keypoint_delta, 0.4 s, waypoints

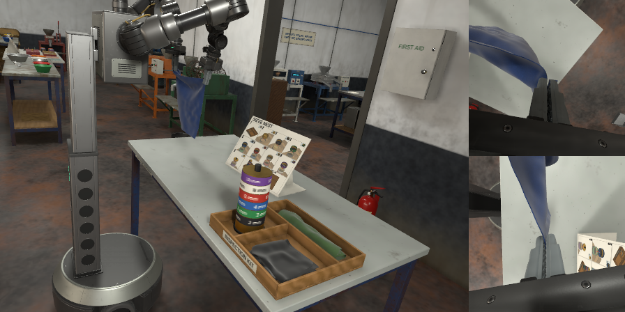R -115 223 1656, -19 96 19, 69 0 72, 2. L -300 196 1832, 0 100 0, -79 0 61, 3. Base. Camera 654, 4 34 94, 99 -12 0

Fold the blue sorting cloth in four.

R501496498498501495504501502 L500500500503500497496500502 B500500500
